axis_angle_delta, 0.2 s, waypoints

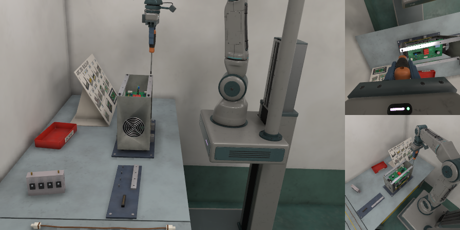R 409 -183 412, 0 0 -100, 12 99 0, 31. Base. Camera 388 1250 639, -6 -92 -38, -100 4 6

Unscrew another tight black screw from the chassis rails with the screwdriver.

position: 0.1 -0.1 -0.8; rotation: 0.16 0.15 0.98 0.6; gripper: 2.2
base: 0.0 0.0 -0.1
